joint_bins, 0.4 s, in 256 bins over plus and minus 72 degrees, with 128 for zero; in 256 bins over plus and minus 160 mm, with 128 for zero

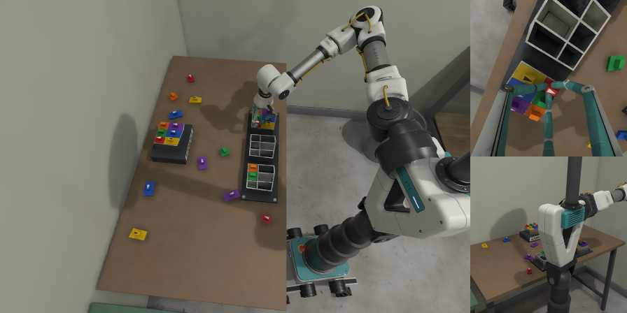R joints 63 106 -92 126 75 -59 36, 301 -561 936, 7 -2 -100, 98 -21 7, 10, tips 0 -9 198, 10 6 198, -11 7 199. Torso joints 474. Base. Camera 503 196 1946, -6 -50 -86, -99 12 0

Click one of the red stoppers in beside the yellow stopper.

129 129 130 129 130 126 127 0 128 119 131 145 136 136 110 134 135 128 128 128 128
